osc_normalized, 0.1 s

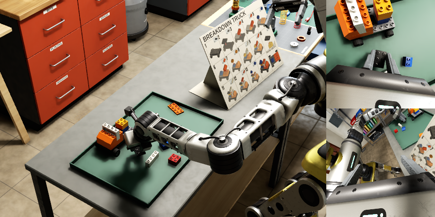R 325 -66 1171, -39 79 -48, 89 20 -40, 110. L 381 532 884, 48 -13 -87, -25 -97 1, 31. Base. Camera -611 1185 1989, 62 -48 -62, -62 -79 -1

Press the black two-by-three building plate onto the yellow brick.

[0.000, 0.000, 0.000, 0.000, 0.000, 0.000, -1.00, 0.035, -0.005, 0.103, -0.001, 0.002, 0.162, 0.67, 0.000, 0.000, 0.000]
